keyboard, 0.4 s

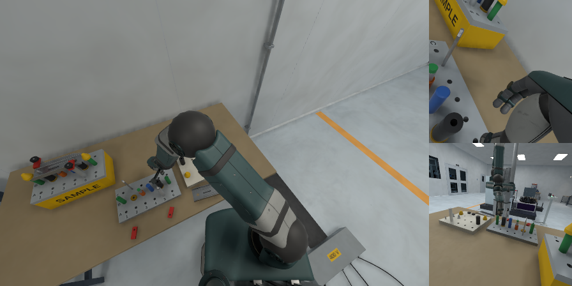R -300 764 377, -1 100 1, -81 -2 59, 42, tips 15 18 124, 24 75 126, 6 76 125. Base. Head 0 54. Camera 898, 0 81 59, 100 0 0

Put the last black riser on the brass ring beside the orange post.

> d67 w63 e9
